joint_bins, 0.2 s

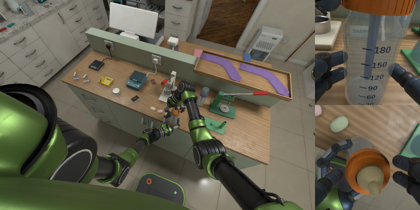R joints -28 31 60 31 -92 89, 570 76 135, 8 -14 -99, 49 -85 16, 62, tips 0 -40 145, 12 39 147, -12 40 147. L joints -8 -1 55 115 -48 -35, 565 75 48, 97 -18 -19, -18 -98 0, 50, tips 0 35 145, 12 -32 146, -12 -33 146. Torso joints 817. Base. Camera 99 25 948, 49 19 -85, 35 -94 0

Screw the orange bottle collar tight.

126 136 115 114 98 60 127 128 128 128 128 128 128 128 128 128 128 128 128 128 128 128 72 128 128 128 128 128 128 128 128 128 128 128 128 128
